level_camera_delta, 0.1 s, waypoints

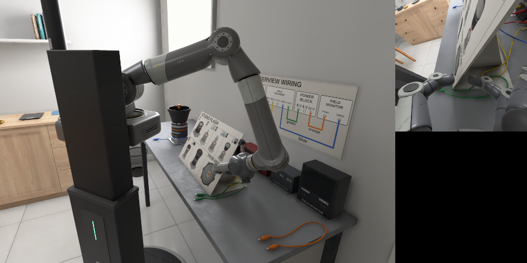R 111 475 839, -50 58 64, 87 32 38, 26, tips 0 -26 158, 30 125 157, 0 24 160, -30 124 158. Base. Camera 579, 0 33 94, 100 -1 0

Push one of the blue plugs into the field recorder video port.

R490505510500500500501t500499500i500500500m500500501r500502498 B500500500
